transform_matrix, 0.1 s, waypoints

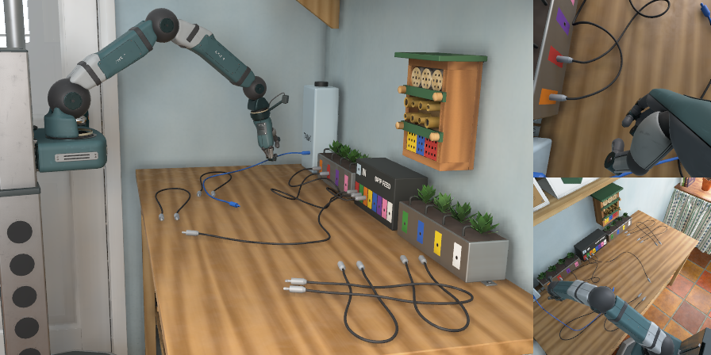R 726 42 90, 62 42 -66, -41 -54 -73, 12, tips 17 28 106, 17 68 108, 6 43 75. Base. Camera -168 -1844 479, 40 89 -22, 91 -41 2
matrix: 0.670 -0.412 0.617 0.726 -0.725 -0.543 0.424 0.042 0.161 -0.731 -0.663 0.090; gripper: 0.012; thumb: 0.017 0.028 0.106; index: 0.017 0.068 0.108; middle: 0.006 0.043 0.075
base: 0.000 0.000 0.000

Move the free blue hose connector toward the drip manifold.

matrix: 0.641 -0.600 0.479 0.670 -0.768 -0.511 0.386 -0.012 0.013 -0.615 -0.788 0.083; index: 0.018 0.065 0.108; middle: 0.006 0.043 0.074
